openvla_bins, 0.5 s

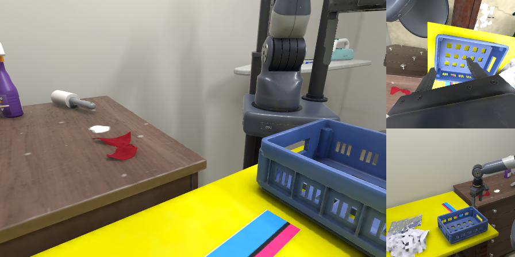R 280 -121 408, 1 94 35, 87 16 -47, 77. Camera 1027, 0 -94 -35

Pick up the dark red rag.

33 125 138 129 155 140 141
